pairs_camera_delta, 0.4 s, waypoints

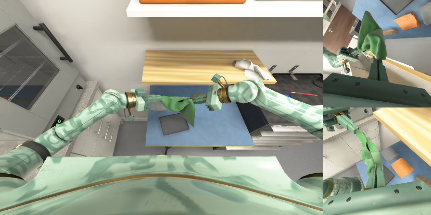R 162 -32 533, -68 13 72, 34 -82 46, 3. L -16 -46 517, 85 -12 52, -48 -59 65, 2. Base. Head 0 58. Camera 1584, 0 -53 -85

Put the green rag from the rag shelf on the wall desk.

R: position x=-5 y=-2 z=-2 rotation rx=+7.0 ry=+2.7 rz=-10.1 grip=-3 | L: position x=+0 y=+0 z=+0 rotation rx=+0.0 ry=+0.0 rz=+0.0 grip=-2 | base forward=+0 left=+0 turn_left=+0.0
